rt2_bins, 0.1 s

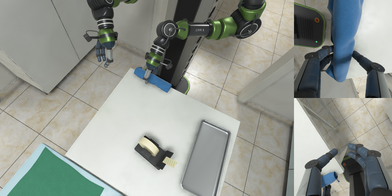R 478 -99 102, 34 0 -94, -32 -94 -12, 24, tips 0 -21 146, 12 20 147, -12 20 146. L 364 77 11, 19 2 -98, 97 14 19, 35, tips 0 29 146, 12 -22 147, -12 -22 147. Base. Camera 749 303 669, -39 -23 -89, -61 79 7

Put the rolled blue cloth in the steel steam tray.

0 128 128 128 128 128 128 206 128 128 128 128 128 128 128 128 128 128 128 130 128 128 128 217 128 128 128 128 128 128 128 128 128 128 128 128
